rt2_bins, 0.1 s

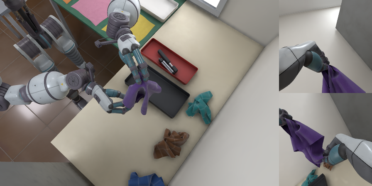R 596 9 241, 69 64 -33, 72 -67 21, 0, tips 21 50 154, 31 63 155, 6 61 154. L 615 47 451, 84 -40 -37, -34 15 -93, 0, tips 20 -48 154, 31 -63 155, 6 -62 155. Base. Camera 784 -165 1047, -21 27 -94, 78 63 0

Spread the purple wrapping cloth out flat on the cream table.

0 128 124 132 119 125 134 255 128 128 128 128 128 128 128 128 128 128 130 127 128 128 128 254 128 128 128 128 128 128 128 128 128 128 128 128
